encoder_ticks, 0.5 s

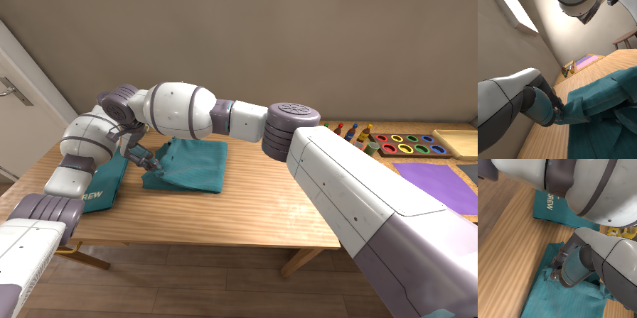R joints 100 -7 -85 74 74 -82 3, 611 321 915, -11 -44 -89, 20 87 -45, 0, tips 21 40 153, 31 59 154, 5 59 153. L joints 69 34 -20 60 105 -88 -79, 818 290 915, 7 -50 -86, -12 85 -51, 1, tips 21 -42 154, 31 -62 155, 4 -65 155. Torso joints 468. Base. Head 0 49. Camera 201 0 1426, 66 0 -75, 0 -100 0
3188,1966,1076,2886,2894,1117,2084,0,21,40,153,31,59,154,5,59,153,2829,2432,1822,2734,3243,1047,1147,1,21,-42,154,31,-62,155,4,-65,155,468,0,0,2048,2049,2601

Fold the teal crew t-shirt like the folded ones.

3178,1908,1039,2796,2896,1150,2064,1,25,71,142,28,40,145,6,51,149,2833,2427,1831,2641,3254,1020,1063,0,25,-77,140,28,-41,144,6,-54,149,468,0,0,2048,2049,2601
